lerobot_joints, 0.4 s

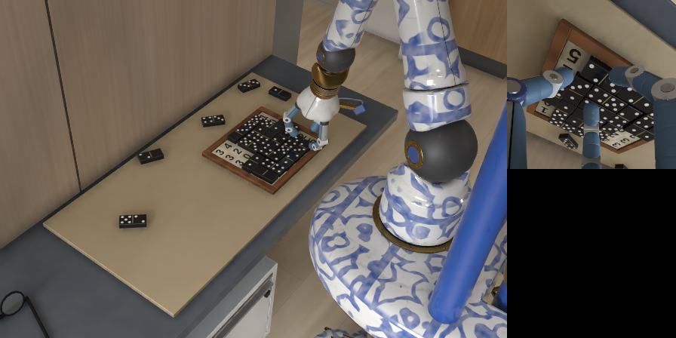R joints 29 29 1 134 3 4 -121, 396 -177 62, 20 -10 -97, 0 100 -10, 42, tips 0 -29 146, 25 14 147, -25 14 147. Torso joints 528. Base. Camera -147 835 995, 41 -61 -68, -80 -60 5
{"j1.pos": 28.9, "j2.pos": 28.7, "j3.pos": 0.8, "j4.pos": 134.2, "j5.pos": 2.6, "j6.pos": 4.1, "j7.pos": -121.4, "grip.pos": 29, "thumb_x.pos": 0.0, "thumb_y.pos": -28.9, "thumb_z.pos": 146.3, "index_x.pos": 25.0, "index_y.pos": 14.4, "index_z.pos": 147.0, "middle_x.pos": -25.1, "middle_y.pos": 14.3, "middle_z.pos": 146.5, "t1.pos": 527.6, "forward.pos": 0.0, "left.pos": 0.0, "turn_left.pos": 0.0}

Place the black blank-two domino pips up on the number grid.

{"j1.pos": 17.5, "j2.pos": 28.4, "j3.pos": -6.5, "j4.pos": 132.4, "j5.pos": 6.9, "j6.pos": 7.1, "j7.pos": -112.9, "grip.pos": 46, "thumb_x.pos": 0.0, "thumb_y.pos": -43.4, "thumb_z.pos": 146.3, "index_x.pos": 37.3, "index_y.pos": 21.6, "index_z.pos": 146.8, "middle_x.pos": -37.5, "middle_y.pos": 21.5, "middle_z.pos": 146.5, "t1.pos": 527.5, "forward.pos": 0.0, "left.pos": 0.0, "turn_left.pos": 0.0}
